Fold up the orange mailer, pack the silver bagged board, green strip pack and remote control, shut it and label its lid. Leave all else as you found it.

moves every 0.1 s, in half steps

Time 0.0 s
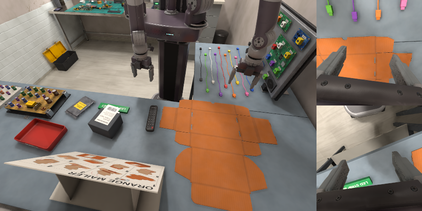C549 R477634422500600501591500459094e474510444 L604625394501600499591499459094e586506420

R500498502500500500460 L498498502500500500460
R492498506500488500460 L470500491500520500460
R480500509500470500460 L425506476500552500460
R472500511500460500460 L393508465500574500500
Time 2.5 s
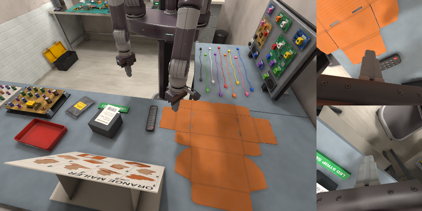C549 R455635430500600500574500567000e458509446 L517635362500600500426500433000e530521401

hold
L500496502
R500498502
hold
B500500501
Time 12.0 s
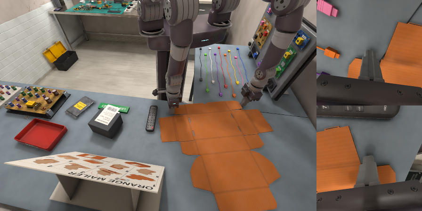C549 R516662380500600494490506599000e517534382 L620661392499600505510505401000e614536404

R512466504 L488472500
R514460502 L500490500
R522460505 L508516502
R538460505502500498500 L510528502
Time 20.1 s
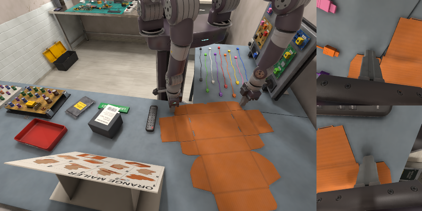C549 R517662383502600500491501600000e517534381 L619661391499600499509500400000e615535403

hold
R498498502 L500498500
L500496500500500502500
hold
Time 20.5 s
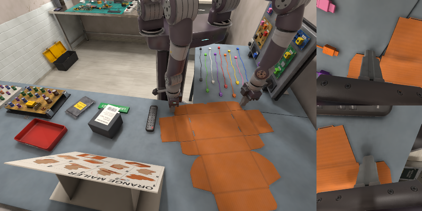C549 R517662383502600500492501600000e516534380 L620661390497600500509500400000e615535404

hold
hold
hold
R514488502498532500540 L490488498502468496540
R528478503498566502540 L480476493506434494540
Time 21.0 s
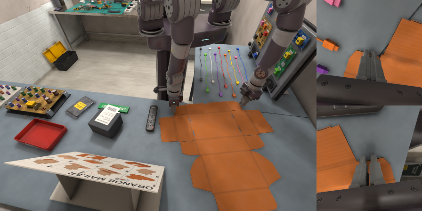C549 R519660383502600498508501600025e518533381 L618659390499600501526501403019e614534402

R530478503500580500540 L478478495506422496540
R526482503500582498540 L480482497506418498540
R522486503500584496540 L480486497504416498540
R518490505502584494515 L480488499502416500521
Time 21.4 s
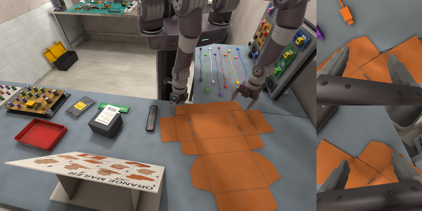C549 R524657384501600498565501576094e523529385 L614656389498600503577503436094e611530399

R516492505504582494500 L482490499502418500500
R516492503504584494500 L482492499502416500500
R516494503502582492500 L482494499502418502500
R516500503502578492500 L484500499502424502500
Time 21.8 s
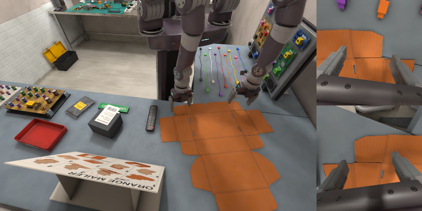C549 R528655384505600498597496524094e525528385 L610654388495600502600505493094e609528399

R510518502502552496500 L488518502502452500500
R504536502500520498500 L494536502500482500500
R500538502 L498536500
R498528502 L500526500
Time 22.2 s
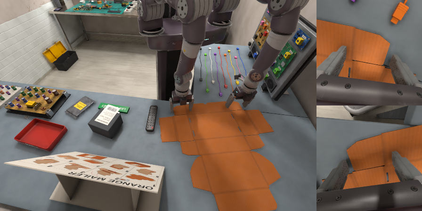C549 R529662384505600498600495508094e527534384 L609661388495600502600505509094e608535398

R498516502 L500516502
R500510500 L498510502
R506506502 L492504502
R512506502 L486504502
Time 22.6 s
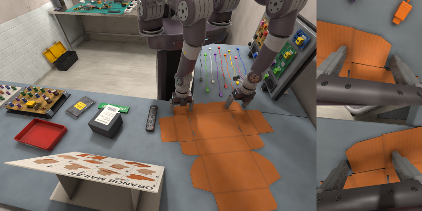C549 R529664384504600498600496508094e528536384 L608663388496600501600504508094e608537398

R516506503 L482504499
R518506503 L482502499502502502500
R512504502500502496500 L486502500
hold
